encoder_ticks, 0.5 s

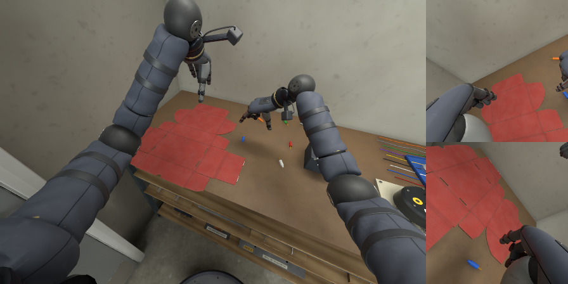R joints 60 13 -29 69 58 -85 -51, 671 -86 948, 21 -3 -98, 24 97 2, 72, tips 15 -12 123, 15 105 124, 6 43 75, -10 40 66, -22 39 60. L joints 73 12 -33 91 30 -115 36, 612 107 1116, 0 0 -100, -100 0 0, 96, tips 15 12 123, 21 -106 124, 4 -106 125, -13 -107 122, -28 -104 102. Torso joints 653. Base. Head 8 45. Camera 131 12 1366, 70 10 -71, 14 -99 0
2729,2193,1722,2830,2713,1077,1464,72,15,-12,123,15,105,124,6,43,75,-10,40,66,-22,39,60,2881,2183,1677,3086,2394,738,2456,96,15,12,123,21,-106,124,4,-106,125,-13,-107,122,-28,-104,102,653,0,0,2048,2138,2560

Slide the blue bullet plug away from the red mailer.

2742,2155,1709,2811,2701,1074,1431,72,15,-12,123,15,106,124,6,43,75,-10,40,66,-21,39,60,2882,2183,1678,3084,2394,737,2456,96,15,12,123,21,-106,124,4,-106,125,-13,-107,122,-28,-104,102,652,0,0,2048,2139,2560
